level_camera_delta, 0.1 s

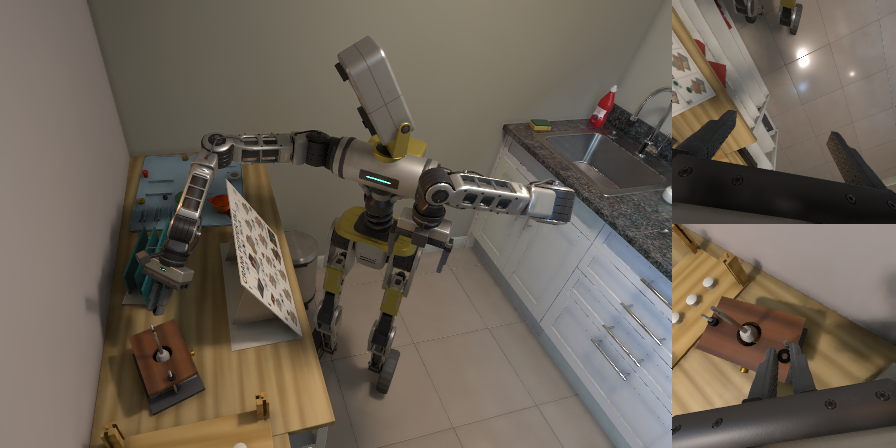R -374 889 660, -28 79 -55, -89 0 45, 16. L 245 702 701, 0 100 0, 93 0 -38, 110. Base. Camera 1047, 5 66 75, 100 -8 0

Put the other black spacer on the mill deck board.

R499502498500500500484 L500500500 B500500500
